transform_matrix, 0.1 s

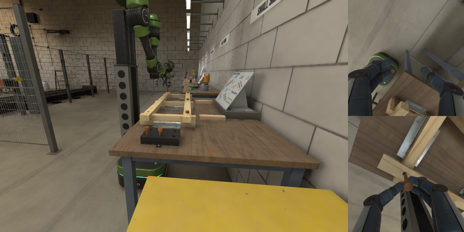R 203 335 154, 4 -10 -99, 60 -79 11, 10, tips 0 -12 144, 12 13 146, -12 16 147. L 68 614 147, 0 0 -100, 87 50 0, 60, tips 0 39 146, 12 -38 146, -12 -38 147. Base. Camera 440 -1326 306, -9 95 -29, 99 10 1
right matrix: 0.801 0.598 0.040 0.203 0.598 -0.794 -0.105 0.335 -0.030 0.108 -0.994 0.154; gripper: 0.010; thumb: 0.000 -0.012 0.144; index: 0.012 0.013 0.146; middle: -0.012 0.016 0.147
left matrix: -0.499 0.866 -0.001 0.068 0.866 0.499 0.000 0.614 0.000 -0.001 -1.000 0.147; gripper: 0.060; thumb: 0.000 0.039 0.146; index: 0.012 -0.038 0.146; middle: -0.012 -0.038 0.147
base: 0.000 0.000 0.000

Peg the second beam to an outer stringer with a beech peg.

right matrix: 0.801 0.598 0.042 0.204 0.598 -0.794 -0.107 0.336 -0.030 0.111 -0.993 0.142; gripper: 0.000; thumb: 0.000 0.010 0.133; index: 0.012 -0.006 0.137; middle: -0.012 -0.009 0.135
left matrix: -0.499 0.866 -0.001 0.068 0.866 0.499 0.001 0.613 0.001 0.000 -1.000 0.147; gripper: 0.061; index: 0.012 -0.039 0.146; middle: -0.012 -0.039 0.147
